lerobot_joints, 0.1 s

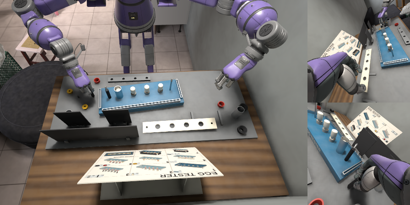R joints 95 71 -77 117 67 -50 21, 494 -228 86, 0 0 -100, 87 50 0, 8, tips 15 35 125, 24 58 125, 7 58 125, -10 41 59. L joints 124 56 -85 54 119 -81 -60, 592 376 234, 0 0 -100, -52 85 0, 34, tips 15 -22 125, 23 -72 126, 6 -71 125, -10 -40 66. Torso joints 411. Base. Camera 989 58 797, -49 4 -87, 6 100 1
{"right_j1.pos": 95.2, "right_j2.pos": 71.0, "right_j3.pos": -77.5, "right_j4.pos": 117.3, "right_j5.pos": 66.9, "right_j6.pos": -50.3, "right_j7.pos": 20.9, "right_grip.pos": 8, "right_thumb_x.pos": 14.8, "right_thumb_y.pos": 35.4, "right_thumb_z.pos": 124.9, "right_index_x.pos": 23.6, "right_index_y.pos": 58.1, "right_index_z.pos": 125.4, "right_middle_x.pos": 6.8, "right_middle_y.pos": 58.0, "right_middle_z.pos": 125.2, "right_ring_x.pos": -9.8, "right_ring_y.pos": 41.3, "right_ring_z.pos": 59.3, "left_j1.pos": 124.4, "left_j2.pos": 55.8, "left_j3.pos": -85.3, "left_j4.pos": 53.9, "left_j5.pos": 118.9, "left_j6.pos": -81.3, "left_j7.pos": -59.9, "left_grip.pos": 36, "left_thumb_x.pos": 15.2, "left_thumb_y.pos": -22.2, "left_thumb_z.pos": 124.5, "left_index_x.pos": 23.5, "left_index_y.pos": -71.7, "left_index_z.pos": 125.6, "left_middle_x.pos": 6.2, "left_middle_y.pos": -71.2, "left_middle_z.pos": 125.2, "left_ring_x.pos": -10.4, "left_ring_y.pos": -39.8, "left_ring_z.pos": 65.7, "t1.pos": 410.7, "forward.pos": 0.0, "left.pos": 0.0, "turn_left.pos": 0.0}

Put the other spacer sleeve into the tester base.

{"right_j1.pos": 97.3, "right_j2.pos": 71.4, "right_j3.pos": -75.8, "right_j4.pos": 118.2, "right_j5.pos": 69.8, "right_j6.pos": -53.2, "right_j7.pos": 20.2, "right_grip.pos": 0, "right_thumb_x.pos": 15.6, "right_thumb_y.pos": 42.4, "right_thumb_z.pos": 122.7, "right_index_x.pos": 22.7, "right_index_y.pos": 53.9, "right_index_z.pos": 123.9, "right_middle_x.pos": 6.6, "right_middle_y.pos": 54.5, "right_middle_z.pos": 124.1, "right_ring_x.pos": -9.8, "right_ring_y.pos": 40.9, "right_ring_z.pos": 60.1, "left_j1.pos": 124.4, "left_j2.pos": 55.8, "left_j3.pos": -85.3, "left_j4.pos": 54.0, "left_j5.pos": 118.9, "left_j6.pos": -81.3, "left_j7.pos": -59.9, "left_grip.pos": 35, "left_thumb_x.pos": 15.1, "left_thumb_y.pos": -22.4, "left_thumb_z.pos": 124.8, "left_index_x.pos": 23.4, "left_index_y.pos": -71.7, "left_index_z.pos": 125.6, "left_middle_x.pos": 6.1, "left_middle_y.pos": -70.6, "left_middle_z.pos": 125.2, "left_ring_x.pos": -10.5, "left_ring_y.pos": -40.4, "left_ring_z.pos": 65.0, "t1.pos": 410.8, "forward.pos": 0.0, "left.pos": 0.0, "turn_left.pos": 0.0}
